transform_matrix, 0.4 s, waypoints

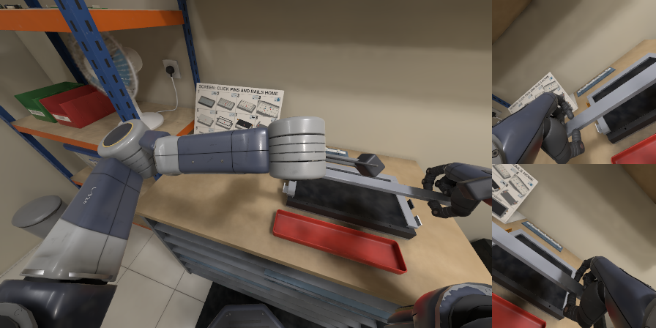R 314 -409 215, 21 -8 -97, 91 -34 22, 11, tips 18 29 106, 19 64 108, 7 45 63, -10 43 56, -22 41 51. L 417 -137 219, 23 -8 -97, -92 32 -24, 11, tips 18 -28 107, 18 -64 107, 6 -45 63, -10 -43 56, -22 -42 51. Base. Camera 116 -5 514, 73 -2 -68, -3 -100 0
right matrix: 0.348 0.914 0.209 0.314 0.937 -0.339 -0.077 -0.409 0.000 0.223 -0.975 0.215; gripper: 0.011; thumb: 0.018 0.029 0.106; index: 0.019 0.064 0.108; middle: 0.007 0.045 0.063; ring: -0.010 0.043 0.056; little: -0.022 0.041 0.051
left matrix: -0.330 -0.917 0.225 0.417 -0.944 0.321 -0.079 -0.137 0.000 -0.239 -0.971 0.219; gripper: 0.011; thumb: 0.018 -0.028 0.107; index: 0.018 -0.064 0.107; middle: 0.006 -0.045 0.063; ring: -0.010 -0.043 0.056; little: -0.022 -0.042 0.051
base: 0.000 0.000 0.000

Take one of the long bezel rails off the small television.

right matrix: 0.340 0.918 0.205 0.387 0.940 -0.333 -0.072 -0.280 0.002 0.217 -0.976 0.205; gripper: 0.000; thumb: 0.019 0.039 0.102; index: 0.020 0.051 0.100; little: -0.021 0.041 0.051
left matrix: -0.321 -0.920 0.224 0.488 -0.947 0.312 -0.078 -0.007 0.002 -0.238 -0.971 0.208; gripper: 0.000; thumb: 0.019 -0.039 0.102; index: 0.020 -0.051 0.101; middle: 0.006 -0.044 0.063; ring: -0.011 -0.044 0.056; little: -0.021 -0.041 0.051
